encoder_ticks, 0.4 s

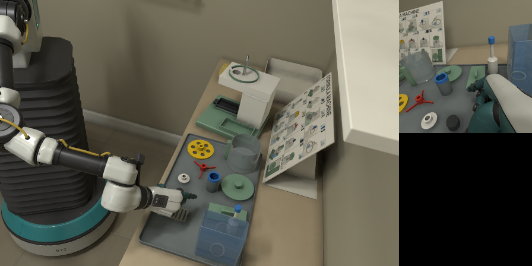R joints -3 67 71 122 -32 -3, 464 -565 830, 42 62 -66, 84 -53 3, 67, tips 15 -9 124, 15 103 125, 7 43 74, -10 40 66, -22 39 59. Torso joints 318. Base. Camera 294 -1155 1633, 25 70 -67, 96 -25 11
2015,2809,2859,3433,1683,2012,67,15,-9,124,15,103,125,7,43,74,-10,40,66,-22,39,59,318,0,0,2048

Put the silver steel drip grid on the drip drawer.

2077,2789,2724,3478,1586,1933,67,15,-9,124,15,103,125,7,44,73,-10,40,66,-21,40,59,318,0,0,2048
